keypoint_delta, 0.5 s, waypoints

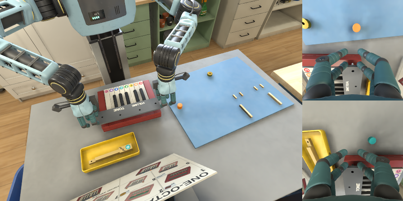R -257 557 351, 3 100 1, -27 0 96, 22, tips 19 -19 131, 19 19 131, -19 19 130, -19 -19 131. L 30 556 434, -2 100 -1, 28 0 -96, 22, tips 19 19 131, 19 -19 131, -19 -19 131, -19 19 132. Base. Camera 630, -4 79 62, 100 5 0

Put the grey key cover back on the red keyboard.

R503514502502500495500500503t500500500i500500500m500500501r500499499 L498514501499500494497500503t500500500i500500500m500499501r500500499
